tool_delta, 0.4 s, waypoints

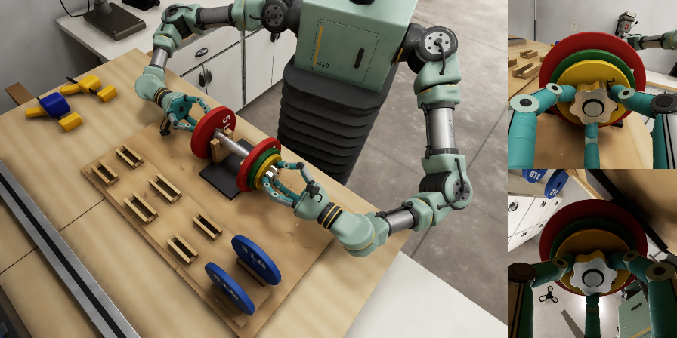R -138 634 615, 75 0 -66, 65 21 73, 45, tips 0 -30 146, 28 15 146, -26 16 146. L 59 635 440, -75 0 67, 48 -70 54, 45, tips 0 32 146, 26 -15 146, -26 -16 146. Base. Camera 738, 1 81 59, 100 -1 0

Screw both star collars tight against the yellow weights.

R499501498500500498499t500498500i502501500m498500500 L499501497500500498499t500502500i501499500m498499500 B500500499
